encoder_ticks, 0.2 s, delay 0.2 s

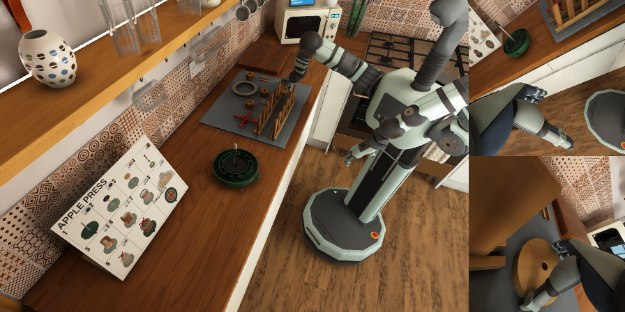R joints 125 31 -62 119 -8 20 44, 163 -632 20, -6 -2 -100, -12 -99 3, 81, tips 13 -16 100, 17 95 101, 3 93 104, -11 88 102. L joints 168 3 29 139 1 -17 0, 304 54 161, -40 5 -92, -80 47 37, 81, tips 13 10 103, 18 -89 104, 3 -89 105, -11 -90 102. Torso joints 783. Base. Camera 1044 437 941, -29 -59 -75, -89 45 -1
3473,2402,1340,3401,1962,2278,2548,81,13,-16,100,17,95,101,3,93,104,-11,88,102,3959,2088,2376,3632,2057,1858,2052,81,13,10,103,18,-89,104,3,-89,105,-11,-90,102,783,0,0,2048

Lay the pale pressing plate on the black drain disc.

3501,2380,1310,3414,1946,2257,2531,81,11,-10,102,17,87,104,3,85,106,-11,86,103,3960,2089,2375,3633,2057,1858,2050,81,13,10,103,18,-89,104,3,-89,105,-11,-90,102,783,0,0,2048
